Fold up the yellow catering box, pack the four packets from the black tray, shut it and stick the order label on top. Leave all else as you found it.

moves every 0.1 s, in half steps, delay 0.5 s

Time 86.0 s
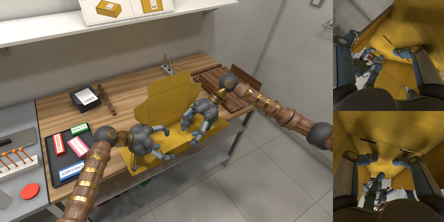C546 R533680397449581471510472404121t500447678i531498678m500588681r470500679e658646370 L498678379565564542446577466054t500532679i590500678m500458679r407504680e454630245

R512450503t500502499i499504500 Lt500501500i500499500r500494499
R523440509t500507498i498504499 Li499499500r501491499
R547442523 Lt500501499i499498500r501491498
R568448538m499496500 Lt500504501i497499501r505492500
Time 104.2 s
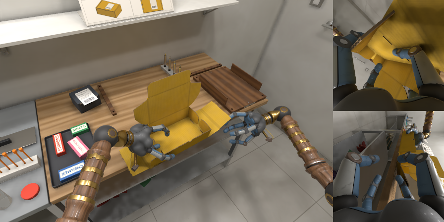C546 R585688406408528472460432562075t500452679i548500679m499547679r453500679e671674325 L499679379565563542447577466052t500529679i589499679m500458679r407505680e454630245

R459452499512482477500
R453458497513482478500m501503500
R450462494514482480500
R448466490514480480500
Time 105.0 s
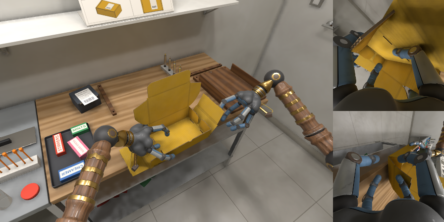C546 R573667405435564459424446535075t500452679i548500679m500547679r453500679e674656355 L499679379565563542447577466052t500529679i589499679m500458679r407505680e454630245

R452494530510508492500m500502501
R448498518510512492500
R447502503509516489500
R448512485509512489500m500503501
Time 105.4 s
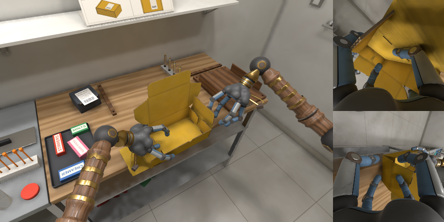C546 R562662406451578460413456522076t500452679i548500679m501548679r453500679e671643371 L499679379565564542446577466052t500529679i589499679m500458679r407505680e454630245

R453524474510504487500 Lt500504499i497501499r501494499
R463536476511500486500m499504501 Lt500506498i497502499r499491498
R475546480513500482500e473490510 Lt500508498i497503499r498491498
R487552487515500479500m500504501 Lt500510500i495504499r501492498
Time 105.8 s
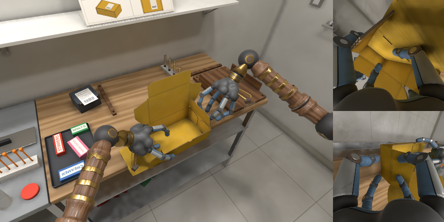C546 R551661411455583469411462526074t500452679i547499679m501546678r453500679e664637376 L499679379565564542446577466052t500530679i589499679m500458679r407505680e454630245

R497552493517500475500i501501501 Lt500511503i494503500r505496500
R502544497519502472500 Lt500510506i493502501r509501502
R504534500520502470500m500499500
R506524501519500472500i500499500
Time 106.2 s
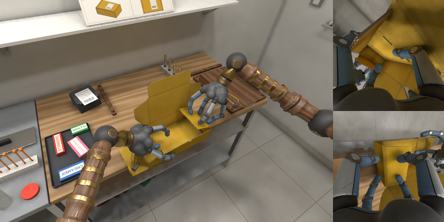C546 R543667407462589475409468525076t500452679i547500678m500548679r453500679e657636378 L499679380565564542447577466052t500530677i589500678m500458679r405499678e454630246

R508516502516500473500i499498500m499498500 Lt500501502i499498501r504507502
R505508503510500483500m499497500 Lt500502503i499496501r506509502
Rm499497500 Lt500503504i498495502r508509503
Ri499499499m499497499 Lt500507504i496497501r509509502
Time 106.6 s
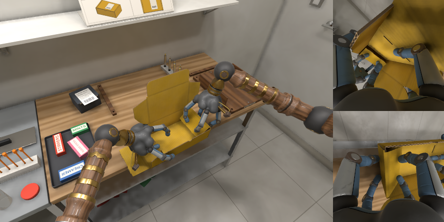C546 R543678407480597487404483523080t500452679i549502679m501551680r453500679e651633381 L499679380565564541446577465054t500531677i588502678m500458679r405495677e454630246

Lt500511504i495499501r510507502
Ri499499499m499497499 Lt500514503i493502500r511504501
Rt500503500r503500500
R503500499501500498500t500505500i500499500m499499500r505500500
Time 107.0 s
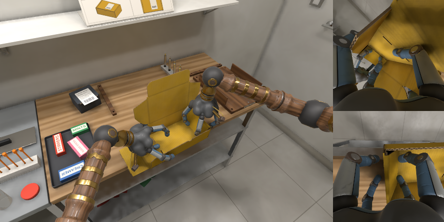C546 R544681407495600497402496521078t500452679i549500679m501550680r453500679e647629383 L498679379565564542446577466051t500529678i589499679m500458679r405500679e454630245

Rt500505500i500500501r505500500
R503498499t500505500i500500501r505500500
Rt500505500i500501500r505500500
R503500502t500505500i500500499r505500500
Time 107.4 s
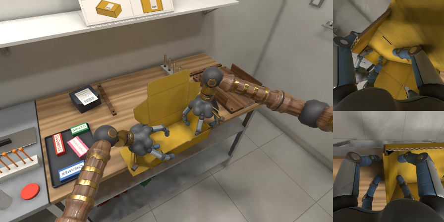C546 R544681407495600497402496521077t500453679i548500679m501549679r453500679e647629383 L499679379565564542446577466053t500530678i588499679m500458679r407505679e454630245

Rt500505500r505500500
Rt500505500r505500500
Rt500505500r505500500
Rt500505500r505500500
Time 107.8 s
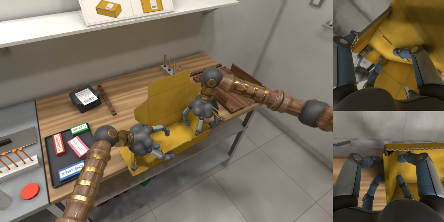C546 R544681407496600497402497521072t500459679i549500679m500550679r458500679e647629383 L499679379565563542447577466053t500531678i588500679m500458679r407505679e454630245

R502498501501498498500t500505500r505500500
Rt500505500i500499500r505500500
Rt500505500r505500500
R504500500t500505500r506500500
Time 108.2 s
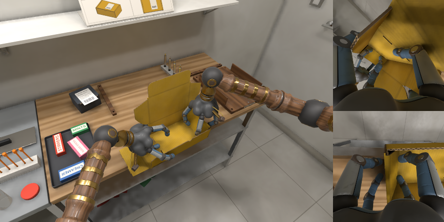C546 R545681408496600497402497521065t500466679i549500679m501550679r465500679e647629383 L499679379565563542447577466053t500531678i588500679m500458679r407505679e454630245

Rt500505500r506500500
Rt500505500r506500500
Rt500505500r506500500
R502498501t500505499r506500499
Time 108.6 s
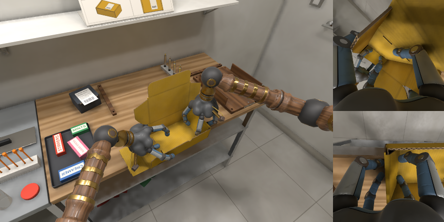C546 R545681408497600497402497520059t500471679i549500679m501550679r470500679e646629383 L499679379565563542447577466053t500531678i588500679m500458679r407505679e454630245

Rt500500499r506500499
R502500501t500504498i494500499m499492498r506500497
R503500499t500512494i481500494m499480493r516500491
R504498500496500507500t500520489i471500489m499469488r527500482
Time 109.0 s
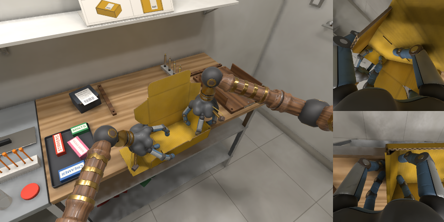C546 R545681408497600497402497520053t500478679i549500679m501550679r477500679e647629383 L499679379565563542447577466053t500531678i588500679m500458679r407505679e454630245

R504498500492500514500t500519489i473500489m499472488r528501481
R504500500490500517500t500517489i480497491m497478490r523503484e524514491
R503500499489500519500i486494494m494484493r520504486
R501498498489500519500i491493496m494489495r520503486
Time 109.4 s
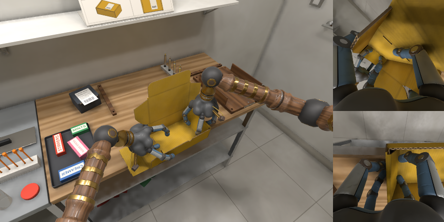C546 R545681409497600498402497520043t500482677i544500678m501544678r483499678e647629383 L499679379565563542447577466053t500531678i588500679m500458679r407505679e454630245

R501498498489498519500t500512492i491495496m494490496r518503488
R499500497487498518500i491496496m496490496r519501487
R499500497487500518500i491500495m500489494
R498498496493500512500
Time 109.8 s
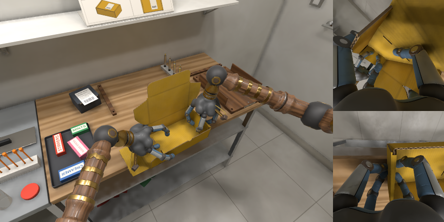C546 R546681409485598491403488521022t500488674i530502673m503530673r490498673e653632381 L499679379565563542447577466054t500531678i588500679m500458679r407505679e454630245

hold
hold
R495498492506498490500
R493498491513498478500
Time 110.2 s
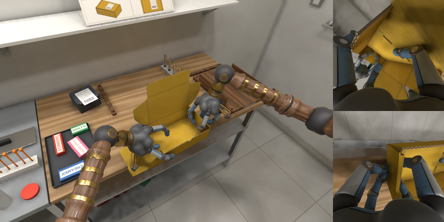C546 R546681409473595483405478522018t500489674i528500672m501527673r490499673e657637377 L498679379565563542447577466054t500531678i588500679m500458679r407506679e454630245

R491496492518500474500
R491494492517500475500m498492496
R492496493514498480500i494499497e464468521
R494498494508498486500i495499498
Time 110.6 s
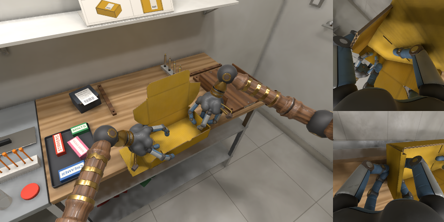C546 R546682409473595482405477523018t500490673i527501672m502527672r490499673e656636378 L498679379565564542446577466054t500531678i588500679m500458679r407506679e454630245

Rt500514493i493499498m498491497r522500487
R498498496499500502500
R499498497494500510500i493499497m498492496r522500486
R501500498489500519500i492499496m498491495
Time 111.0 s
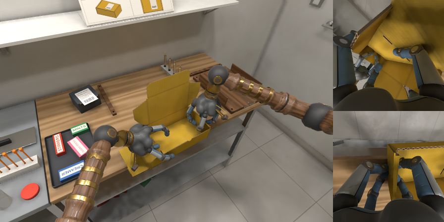C546 R546681409493600496402494520014t500490673i524501670m502523670r490500673e649630383 L498679379565563542446577466054t500531678i588500679m500458679r407506679e454630245

R504500498483500525500
R503500499481498528500t500513491i492498496
R503500499483498529500
R501500498485500526500m496489494 Lt500501501i499500500r500492500
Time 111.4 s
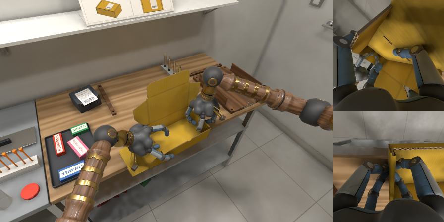C546 R546681409495600497402496520014t500490675i524501671m502523671r491500674e649629383 L498679379565564542446577466054t500531678i588500679m500458679r407506679e454630245

R499498497488500521500i490496494m495489493 Lt500502501i498500500r501491499
R499498497492500514500i490497494m496489493r523501484 Lt500503502i497500500r501491499
R499498495 Lt500506503i495500500r503492499
Ri489496493 Lt500509504i493501500r505495501
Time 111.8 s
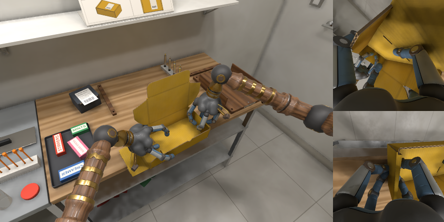C546 R546682409478596485404481521015t500490675i525503672m504524672r490499675e656636378 L498679379565564542446577466054t500531678i588500679m500458679r407506679e454630245

R497498493499498502500 Lt500512505i492501501r506499502
hold
R497498493497498501500
hold
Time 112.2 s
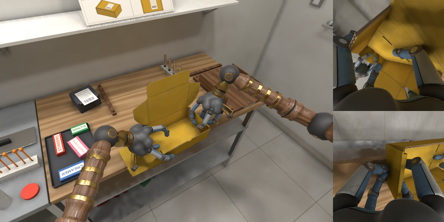C546 R546682410467592479407472524016t500490675i526504673m505526673r490499674e659640375 L498679379565564542447577465051t500529678i589500679m500458679r406497678e454630245

hold
R496496495502498497500m496488493r522501485e493486512
R494494494506498490500t500502496i495496497m496494496r510500492
R494492494507498488500t500489501i507496503m496506503r487500501
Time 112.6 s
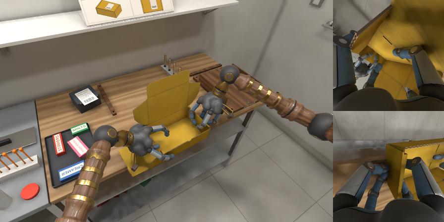C546 R546682409468592480407473524016t500490675i526504673m505526673r490499674e658639375 L498679379565564542446577465053t500530678i588501679m500458679r406496679e454630245

R497494493507498488500t500475504i515496506m496515506r474501504
R499494495510498487500t500478503i517497506m496518506r476501504
R498494496510500487500t500479503r477500504 Lt500503500i499499500r502505500
R499496497508500486500i505500501m499505501 Lt500505500i498499500r503509500
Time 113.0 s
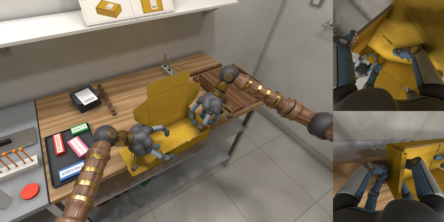C546 R546682409471594481406476523016t500490675i526504673m505526673r490500674e657637378 L498679379565564542446577465053t500530679i588501679m500458679r406496679e454630245

R499496497508500486500t500493501 Lt500506500i497498500r504509500
R498496499509500485500 Lt500509502i495499501r507509501
R498492499511500486500 Lt500510504i493499501r509505501
R496478502509500489500 Lt500511506i492499502r510502502
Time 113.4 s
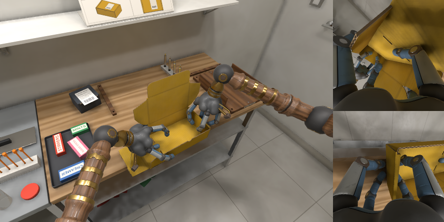C546 R545680409481597488404484521052t500467678i539500678m500539678r468500677e654633380 L498679379565564542446577465053t500530679i588501679m500458679r406496679e454630245

R493462508505500491500e474462520
R496450507e484448527
R500444504e497442528 Lt500502501i498501499r503492500
R509444508500500500500e507444527 Lt500504501r504491501
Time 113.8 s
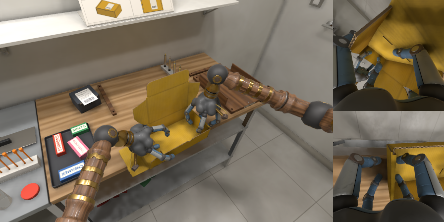C546 R545680409492599494402493520064t500458679i542500678m500542679r458500679e649629383 L499679379565564542446577466054t500531677i589500678m500458679r406504678e454630245

R517448510e514440527 Lt500505502r505491501
R527470514e522460518 Lt500508503i496502499r507493501
R531494518e522484506 Lt500511504i494502500r509498501
R521512512e513504498 Lt500514505i492502501r510503502
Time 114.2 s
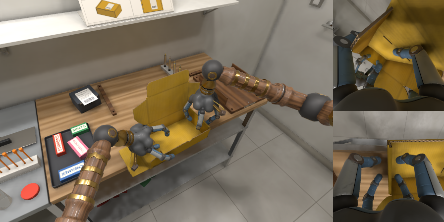C546 R544671410497600498402497520064t500458679i542500678m500542679r458500679e646619388 L498679379565564541446577466053t500530678i588499679m500458679r406504679e454630245

R508520502
R501524498
R503528499i500501501
R503528499
